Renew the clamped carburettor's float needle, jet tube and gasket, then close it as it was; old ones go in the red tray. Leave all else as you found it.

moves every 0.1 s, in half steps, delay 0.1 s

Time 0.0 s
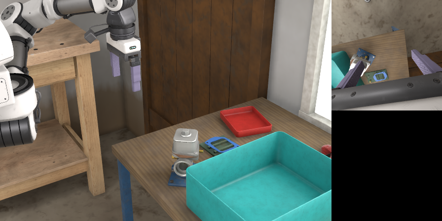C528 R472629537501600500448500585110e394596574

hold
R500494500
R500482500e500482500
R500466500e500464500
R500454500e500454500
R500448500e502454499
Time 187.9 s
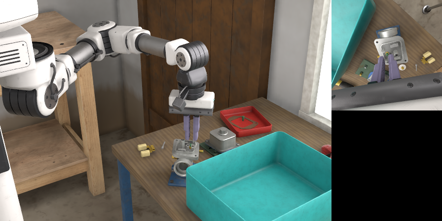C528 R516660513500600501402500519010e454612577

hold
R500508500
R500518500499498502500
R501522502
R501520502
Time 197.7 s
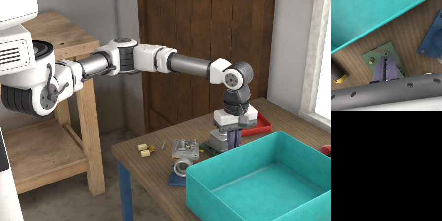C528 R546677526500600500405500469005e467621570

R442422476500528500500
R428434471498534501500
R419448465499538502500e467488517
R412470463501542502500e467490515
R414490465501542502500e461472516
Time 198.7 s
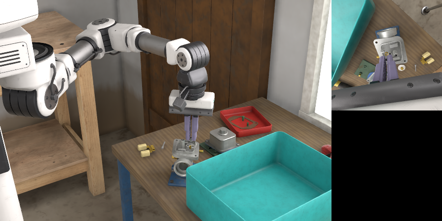C528 R516661513499600500402499518005e454610577

hold
R499508498
R499514498
hold
R502504499
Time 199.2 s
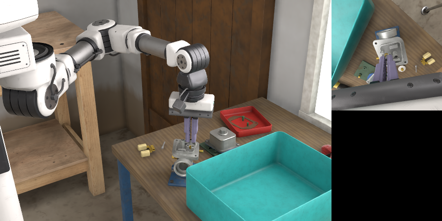C528 R516662513499600500402499518005e454611577

hold
R500500500
hold
R500504500
R500508500
R500510500
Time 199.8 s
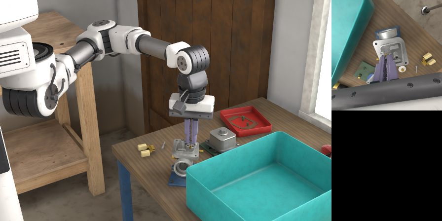C528 R516663513499600500402499518005e454611577

R500508500
R500508500
R498508501
R498506501
hold
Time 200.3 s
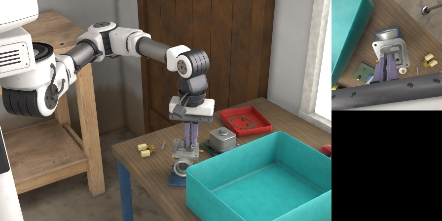C528 R516665513499600500402499518005e454612577

hold
R500500500
hold
hold
hold
R500500500500500500510
R500500500500500500506
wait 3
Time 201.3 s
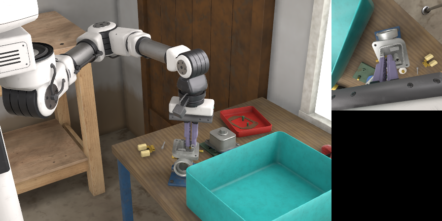C528 R516665513499600500402499518005e454612577

hold
R500494500
R500476500
R505460503500498500500
R512454505500496500500
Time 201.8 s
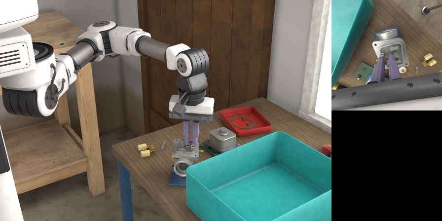C528 R516663513499600500402499518011e454611577

R528466511500490500500
R559490528499478498500
R585514540499470498500
R594530544502466499500
R596538541502464499504
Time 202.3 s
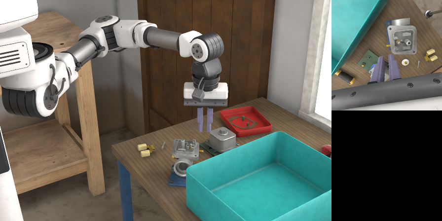C528 R527657519500600500400500503011e458607575

R594544542501466498500
R587554541501468498500
R578566537501472498500
R563570529501478498500
R538562517501486498500
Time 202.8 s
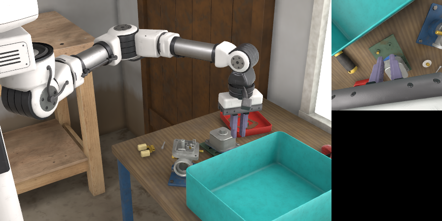C528 R551671530499600500404499473015e470613569

R514546507
R504524501
hold
hold
hold
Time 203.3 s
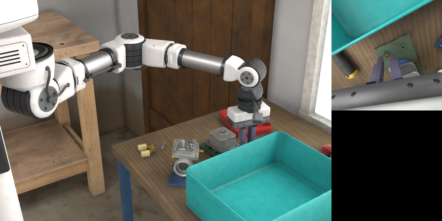C528 R556681532500600501406500467015e473618567

R500508500
R499514498498500501500
R499518498
R500516500
R500510500
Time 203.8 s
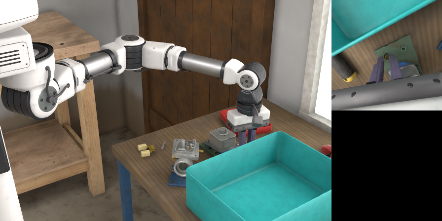C528 R556684532500600500406500467015e473619567

hold
hold
R500506500
R500510500
hold
hold
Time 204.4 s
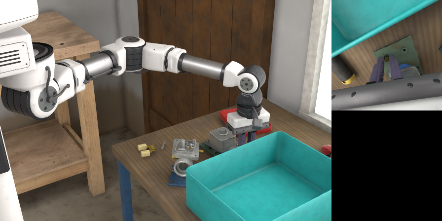C528 R556686532500600500406500467015e473620566

R500500500502500499496
hold
hold
hold
R500500500498500501497
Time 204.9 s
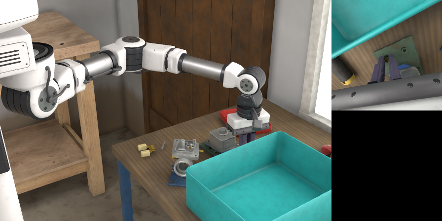C528 R556686532500600501406500467011e473620566

hold
R500500500500500500497
hold
hold
hold
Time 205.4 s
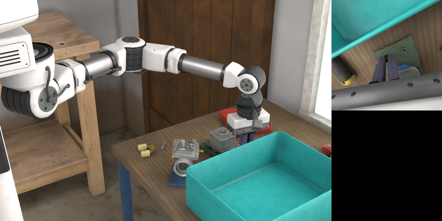C528 R556686531500600500406500467007e473620566

R498476499500498500500
R493448498500496500500e495480505
R477426492500484500500e488468509
R458414482500470500500e475462517
R435416472500454500500
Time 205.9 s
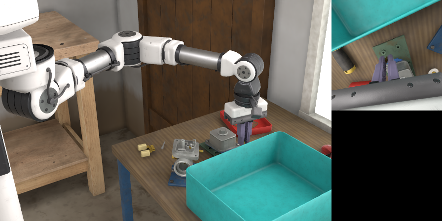C528 R553674530500600500409500459007e472616568

R416430462501440502500
R404444459499432502500
R398456457498428501500
R393470456501424502500
R395486455501426502500
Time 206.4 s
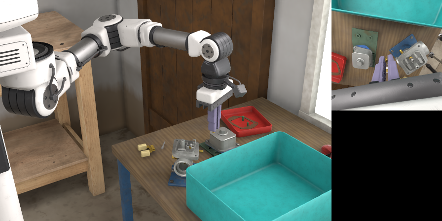C528 R529657520501600500448500415007e459606574

R421510465499444502500
R451528478499466502500
R477522492499484502500
R493508498
hold
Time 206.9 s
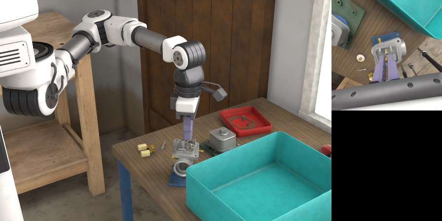C528 R514660513500600500482500402007e451603578

hold
R500508500
R500514500
R500510500
R500504500
hold
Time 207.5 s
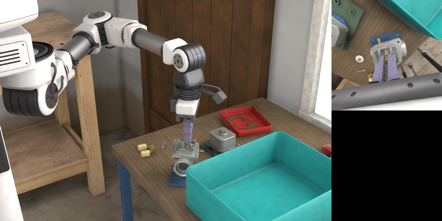C528 R514662513499600500482500402007e451605578

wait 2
R502504499
R502508499
R500512500
R500512500
R500510500
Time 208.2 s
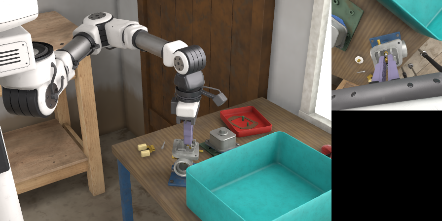C528 R514663513499600500482500402007e451605578

R500508500
R500506500
hold
hold
R500500500
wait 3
R500500500500500500506
hold
hold
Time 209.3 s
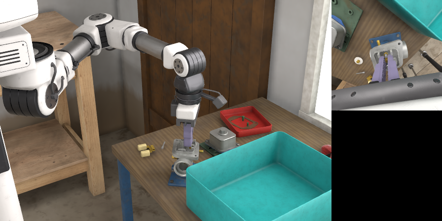C528 R514665513499600500482500402007e451606578

hold
hold
hold
R500494500
R500474500
R497458505500498500500
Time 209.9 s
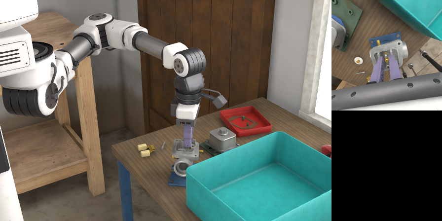C528 R514664513499600500482500402013e451606578

R488450511500494500500
R474458526500488500500
R448484553500476500500
R428512573500468500540
R423532576500466500540
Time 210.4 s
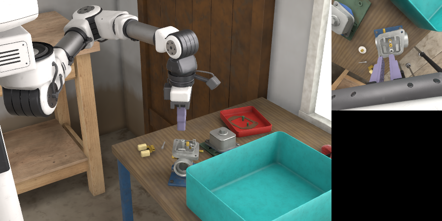C528 R508654519500600500492500400013e441601580

R426548573500466500540e381532512
R429560570500468500536e385538503
R436570562500470500500e396540496
R447582551500476500500e414546494
R462586537500482500500
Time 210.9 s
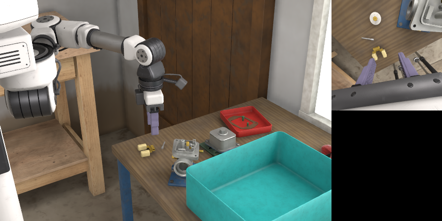C528 R488668539500600500523500403056e408609583

R479576522
R490554509502496501500
R497524503
R500504500500500500500
hold
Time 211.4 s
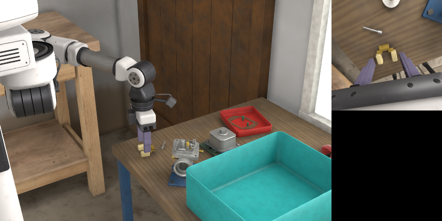C528 R482685545500600500531500405057e400617582

hold
R501512502
R499522502
R498522501
R500518500
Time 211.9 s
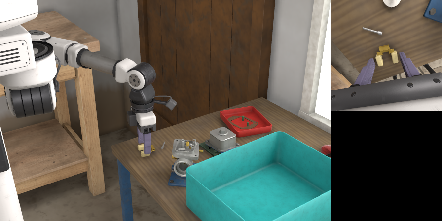C528 R482687545500600500531500405057e400618581

R500510500
R500504500
hold
R500500500500500500497
hold
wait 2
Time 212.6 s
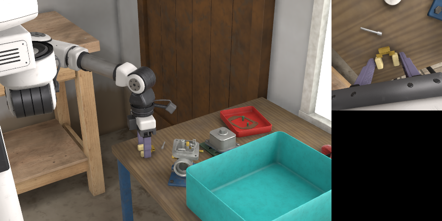C528 R482690545500600500531500405057e400620581

hold
R500500500500500500497
hold
R500500500500500500497
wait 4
R503468497500502500500
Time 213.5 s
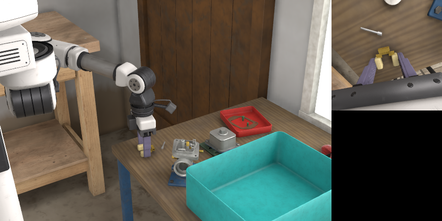C528 R482690545500600500531500405050e400620581

R508434492500504500500
R518410481500508500500
R531402469500514500500e549456506
R544406455500522500500e570462508
R555414442500528500500e594458504
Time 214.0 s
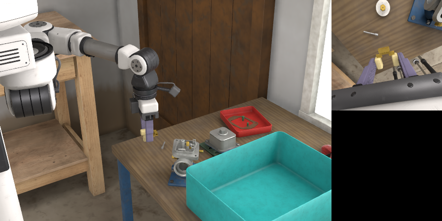C528 R486672541500600500525500403050e406611582

R565428433500532500500
R570446426500534500500
R574466421500536500500
R572490421500536500500
R551520443500526500500
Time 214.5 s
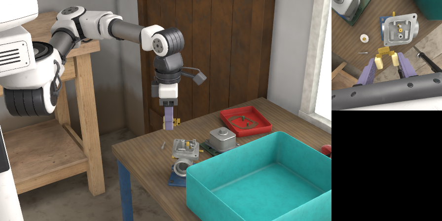C528 R503654522500600500495500400050e436601581

R527538470500514500500
R510530491
hold
R500502500498500499500
hold
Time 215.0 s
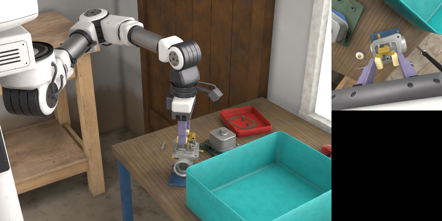C528 R511660514500600501482500402050e448603578

R500500500500500500500
R500500500
R500510500
R499518498
R499514498
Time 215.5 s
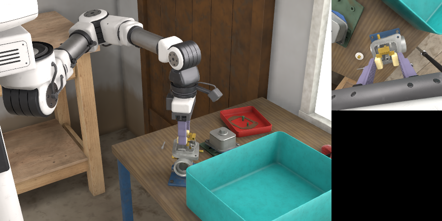C528 R511661514500600500482500402050e448603578

hold
hold
hold
R500502500
R500506500
R500508500
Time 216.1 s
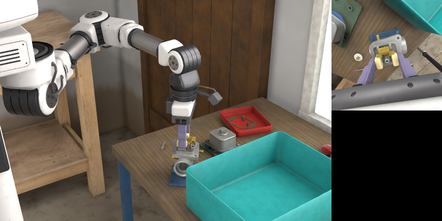C528 R511663514500600500482500402050e448604578

R500508500
R500508500
R500508500
R500506500
R500504500
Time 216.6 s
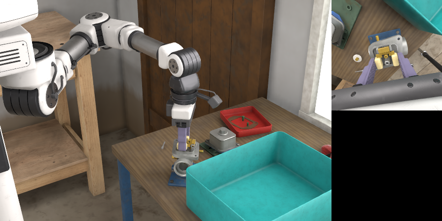C528 R511665514500600500482500402050e449605579

hold
hold
R500502500500500500507
hold
hold
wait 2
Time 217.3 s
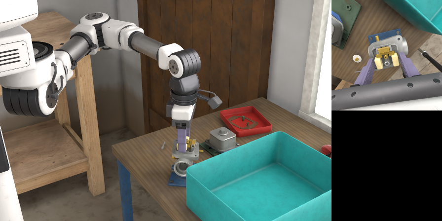C528 R511665514500600500482500402057e449606579

hold
R500488500
R502468499
R501454502
R501448502500498500500
R492454517500478500500e482478501
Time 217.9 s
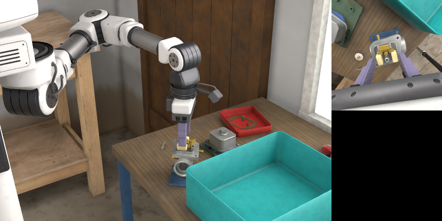C528 R511660514500600500482500402057e448603578

R482466540500446500500e453482510
R472486559500420500500e430488516
R468508566500408500500
R466530569501406502460
R468544568501406502460
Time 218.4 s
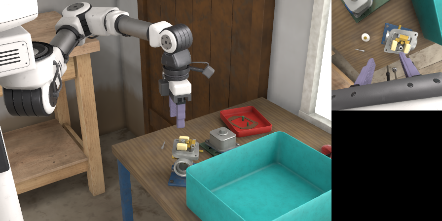C528 R506653525500600500535499406057e434598581

R468558566500408500460
R467572564502410499500e436524507
R472584557502422501470
R479592545500440500500
R487588528500460500500
